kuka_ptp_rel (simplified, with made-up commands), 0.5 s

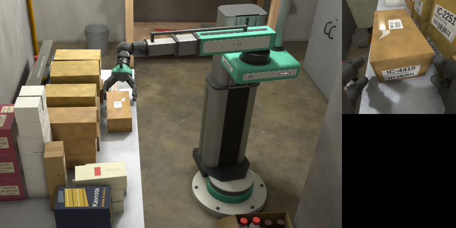R joints 89 81 114 62 -75 8, 273 -736 991, 86 -25 -45, -28 -96 0, 106, tips 18 -62 147, 18 60 147, -18 62 147, -18 -62 147. Torso joints 771. Camera 1831 -974 1962, -79 24 -56, 26 96 4

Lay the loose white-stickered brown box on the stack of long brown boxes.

PTP_REL {A1 -2.80, A2 7.3, A3 6.9, A4 -0.07, A5 0.78, A6 0.26}
GRIP(108.5)
SET_index({index_x 0.0, index_y 0.6, index_z 0.9})
